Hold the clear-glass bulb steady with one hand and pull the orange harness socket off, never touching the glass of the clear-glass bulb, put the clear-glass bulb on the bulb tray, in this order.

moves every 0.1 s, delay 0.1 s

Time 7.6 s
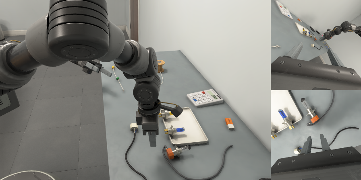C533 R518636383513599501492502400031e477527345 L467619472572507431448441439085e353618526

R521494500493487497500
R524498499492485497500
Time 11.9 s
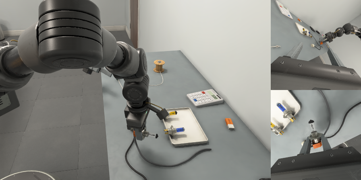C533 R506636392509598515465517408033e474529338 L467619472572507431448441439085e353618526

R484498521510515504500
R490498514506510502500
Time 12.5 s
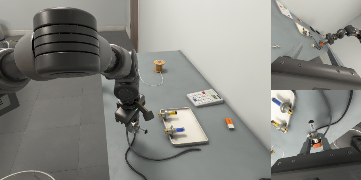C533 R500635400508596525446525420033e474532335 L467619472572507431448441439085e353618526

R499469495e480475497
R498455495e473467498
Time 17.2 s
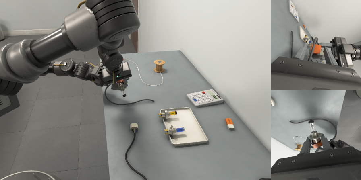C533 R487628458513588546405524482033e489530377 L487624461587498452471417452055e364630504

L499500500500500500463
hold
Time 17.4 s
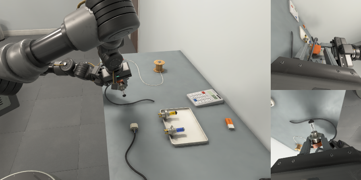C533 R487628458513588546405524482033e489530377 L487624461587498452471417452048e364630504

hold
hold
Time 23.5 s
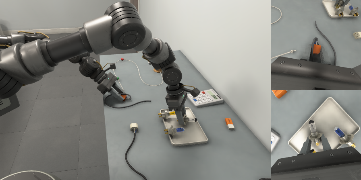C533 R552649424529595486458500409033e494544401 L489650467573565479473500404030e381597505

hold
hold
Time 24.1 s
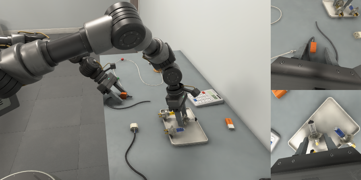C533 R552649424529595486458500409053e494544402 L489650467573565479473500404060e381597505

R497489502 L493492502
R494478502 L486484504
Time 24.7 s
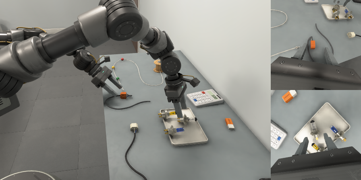C533 R550636424529595487458500409053e491535398 L481640469573565480473500404060e376593514

R505468487 L484468501
R505475487 L486475501
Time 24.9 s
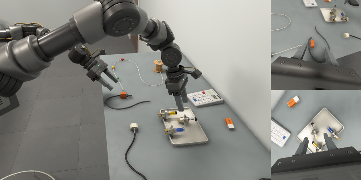C533 R550628422529595487458500409053e490531394 L477632469573565480473500404060e374589518

R503486492 L491486501
L496494501
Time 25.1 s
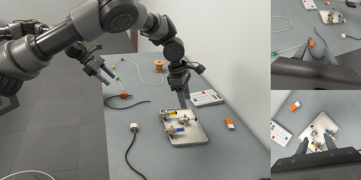C533 R551622419529595487458500409053e488528392 L474627470573565480473500404060e373585520

R501499499
hold
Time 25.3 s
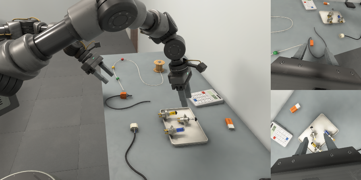C533 R551621419529595487458500409053e488528391 L473625470573565479473500404060e373584521

hold
hold
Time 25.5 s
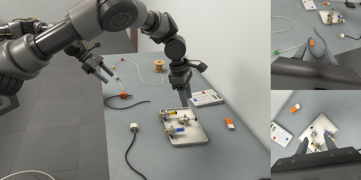C533 R552621419529595486458500409053e488528391 L473626470573565479473500404060e373584521

hold
hold
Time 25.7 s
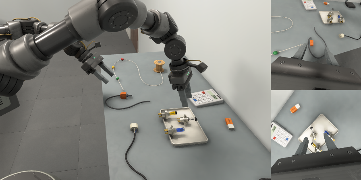C533 R551621418529595486458500409053e488528391 L473625470573565479473500404060e373584521

R499500500
hold
hold
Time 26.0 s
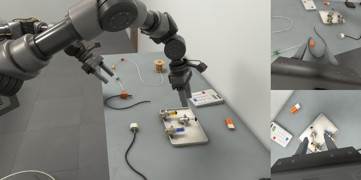C533 R551621418529595486458500409053e488528391 L473626470573565479473500404060e373584521

hold
hold
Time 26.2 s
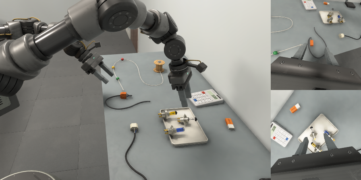C533 R551621418529595486458500409053e488528391 L473625470573565479473500404060e373584521

hold
hold
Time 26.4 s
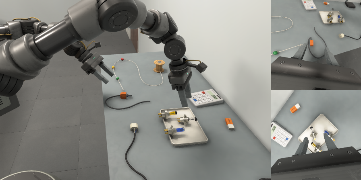C533 R551621418529595486458500409053e488528391 L473626470573565479473500404060e373584521

hold
hold
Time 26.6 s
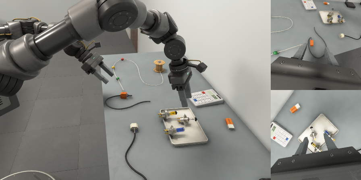C533 R551621418529595486458500409053e488528391 L473626470573565479473500404060e373584521

hold
hold
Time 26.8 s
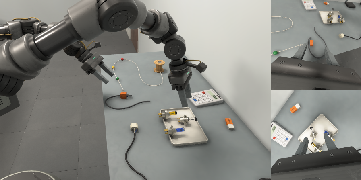C533 R551621418529595486458500409053e488528391 L473626470573565479473500404060e373584521

done
